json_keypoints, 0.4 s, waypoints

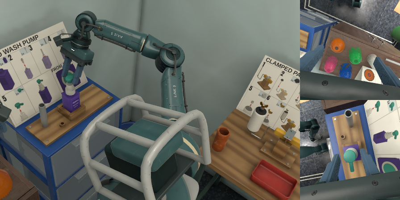R 497 -300 184, 7 39 -92, 99 -17 1, 44. L 397 125 327, 0 0 -100, 0 100 0, 110. Base. Camera -113 385 960, 29 -67 -69, -87 -48 11
{"right": {"points": [488.5, -346.8, 293.5, 465.6, -294.4, 183.3, 529.0, -305.0, 183.8]}, "left": {"points": [397.3, 125.4, 446.6, 397.3, 190.3, 326.6, 397.4, 60.3, 326.7]}, "base": [0.0, 0.0, 0.000]}

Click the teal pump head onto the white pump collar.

{"right": {"points": [480.5, -345.5, 337.7, 457.6, -293.2, 227.3, 521.0, -303.9, 227.8]}, "left": {"points": [397.4, 125.5, 446.5, 397.3, 190.4, 326.5, 397.4, 60.4, 326.6]}, "base": [-0.2, 0.1, 0.000]}
